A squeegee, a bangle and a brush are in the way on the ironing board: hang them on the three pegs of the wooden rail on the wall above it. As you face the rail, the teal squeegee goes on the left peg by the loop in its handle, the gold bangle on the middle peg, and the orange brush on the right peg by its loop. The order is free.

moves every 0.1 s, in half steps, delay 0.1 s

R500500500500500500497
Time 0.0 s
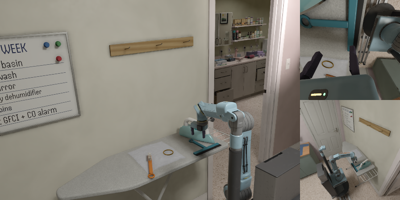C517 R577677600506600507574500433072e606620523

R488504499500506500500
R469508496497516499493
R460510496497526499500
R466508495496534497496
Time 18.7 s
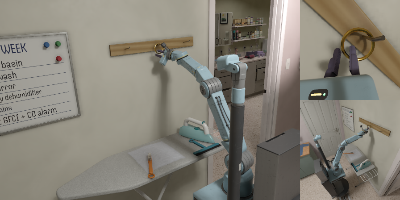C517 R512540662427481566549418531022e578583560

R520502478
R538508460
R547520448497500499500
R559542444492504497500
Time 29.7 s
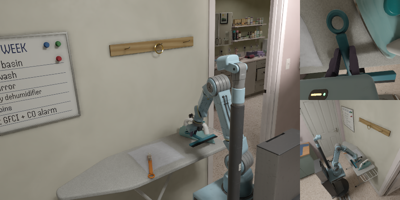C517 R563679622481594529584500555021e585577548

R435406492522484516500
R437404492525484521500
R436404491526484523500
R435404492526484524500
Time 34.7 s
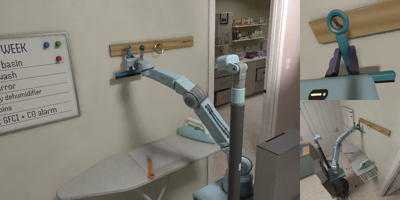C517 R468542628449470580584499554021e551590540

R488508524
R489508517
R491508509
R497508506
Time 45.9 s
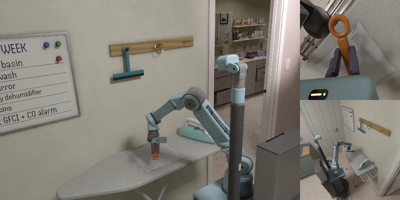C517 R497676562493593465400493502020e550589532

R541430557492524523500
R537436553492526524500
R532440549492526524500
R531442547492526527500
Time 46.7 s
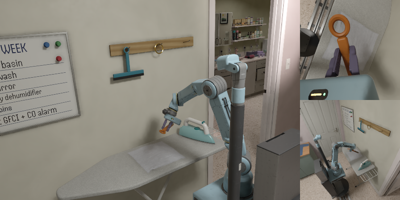C517 R513648584447577466417461540020e577577538

R531444547492526527500
R532442549493526526500
R534442548492528524500
R532444549491526525500
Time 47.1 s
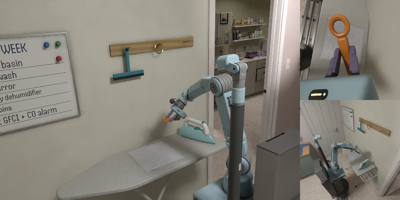C517 R521634596425561476439448560020e588574538

R532444549491526525500
R533442550493526526500
R534442548493526526500
R536442551491528525500
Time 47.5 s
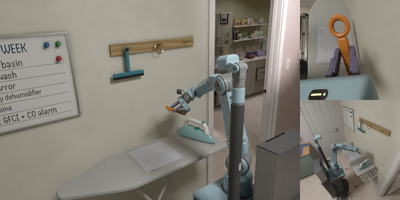C517 R529622606411543489463443573020e593574538

R533442550491526525500
R535440549493526526500
R536442551493528526500
R538442550492528527500
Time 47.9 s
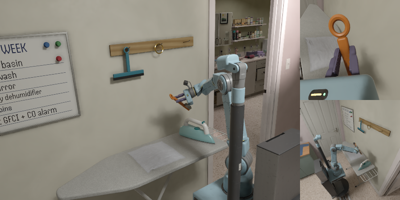C517 R536610616404527503486443581020e595573538

R537442553492526527500
R537442553493526526500
R538444550492526524500
R540442549491528525500
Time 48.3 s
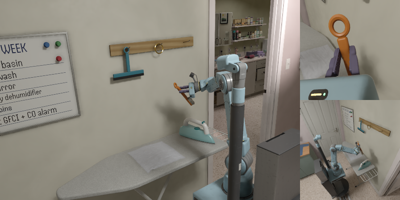C517 R545596628403507524517449584020e597573538

R540442551492528527500
R538442550492526527500
R538442550493526526500
R540444551492528524500e494502501
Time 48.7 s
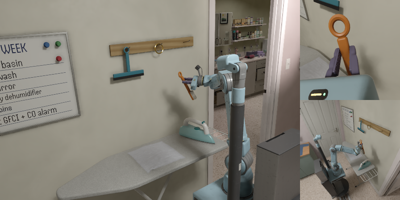C517 R553585638409492540540459582020e598573538

R542444550491528525500
R538444550492526527500
R543444552493526526500
R543444552492528524500
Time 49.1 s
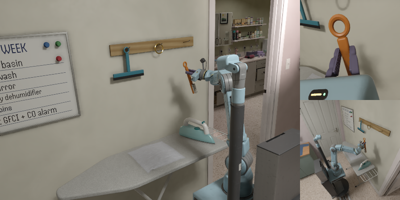C517 R563571651424477560565476573020e596574540

R545436555492528524500
R547430563492526524500
R546430571493522522500
R544428574494520519500
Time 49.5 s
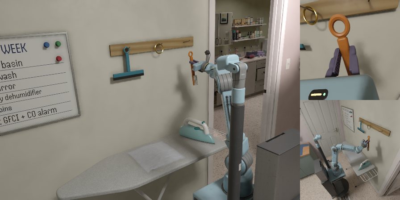C517 R572558662439470573579491561020e593575543

R533428575496514514500
R521432575497510508500
R506446567
R494460553501502502500
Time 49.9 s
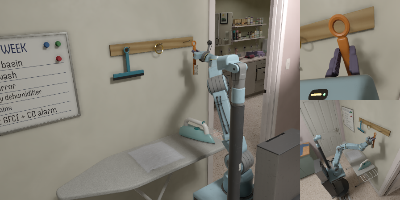C517 R578541679449467580584500554020e586583563

R491480530
hold
hold
hold
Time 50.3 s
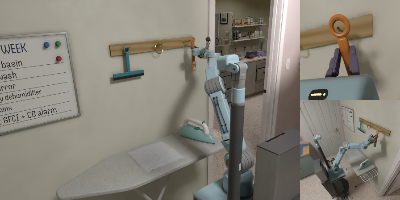C517 R577538683450467580584500554020e585585569

hold
hold
R488500504
R478500509e486510512
R475504518
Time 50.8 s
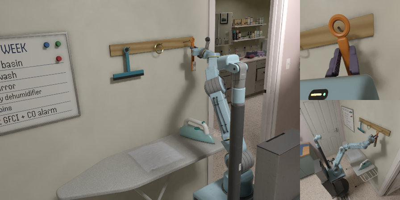C517 R575538683449467580584500554020e585585569

R479510525
R481512528
R481514528
R484512526
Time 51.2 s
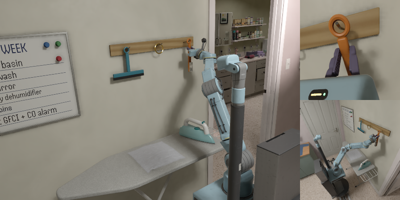C517 R570540689449467580584500554020e583589574

R485508524
R488508520
R491510516
R494508510
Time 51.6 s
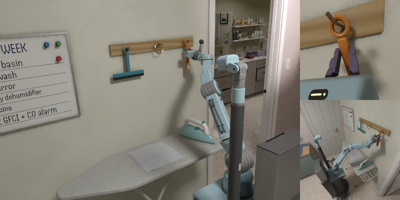C517 R567543694449467580584500554020e582593580

R497508506
hold
R501504502498500501500
hold
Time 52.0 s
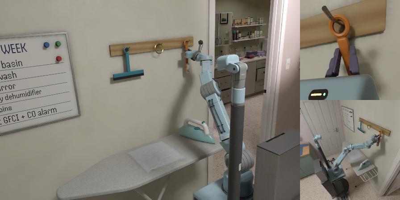C517 R566543694449466579584500554020e582594581

R501504502
R501500502500500500500
hold
hold
hold
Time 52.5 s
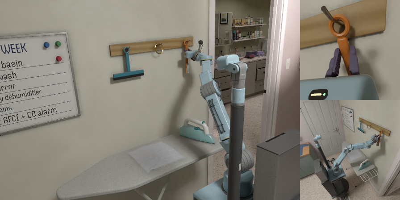C517 R566543695449467579584500554020e582594581

R500500500500500500512
hold
hold
hold
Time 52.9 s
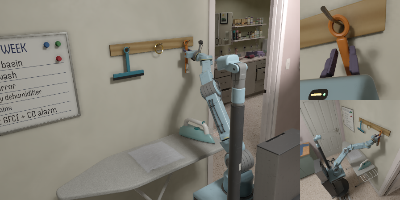C517 R566543695449467580584500554033e582594581

hold
R504502503
R507504505
R506504503
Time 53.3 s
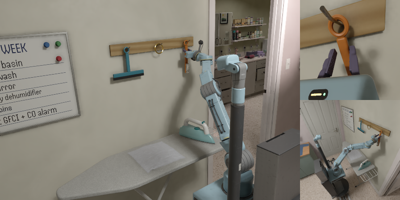C517 R567544695449467580584500554033e582594581

R503500501
hold
hold
R506504490
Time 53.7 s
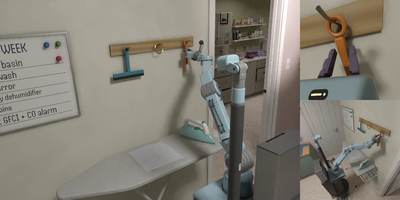C517 R568544695449467579584500554033e583594582

R516504474500500500539
R527506452
R539510437
R545514427
